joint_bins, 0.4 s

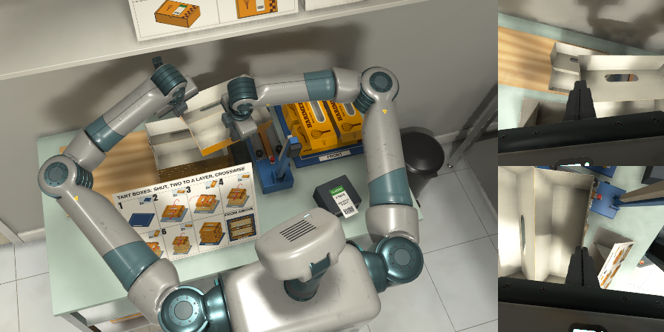R joints 100 18 -90 103 -89 89 162, 589 1 324, 15 3 -99, -96 -22 -15, 1. L joints 92 33 -76 99 79 -94 85, 690 148 357, 31 -6 -95, 33 -93 17, 0. Torso joints 850. Base. Camera -165 203 1578, 45 -15 -88, -26 -97 3

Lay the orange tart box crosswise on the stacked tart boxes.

128 128 128 128 128 128 128 0 128 128 128 129 127 128 129 44 128 128 128 128
